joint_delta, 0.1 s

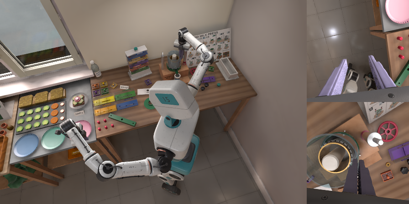R joints 26 121 -37 70 -61 93 56, 231 -702 241, 0 0 -100, -100 4 0, 3. L joints 124 35 -107 62 113 -106 -119, 538 292 308, 0 0 -100, 56 -83 0, 53. Torso joints 388. Base. Camera -62 478 1391, 25 -48 -84, -92 -38 -5

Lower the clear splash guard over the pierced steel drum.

R513501486513500488504497 B500500500
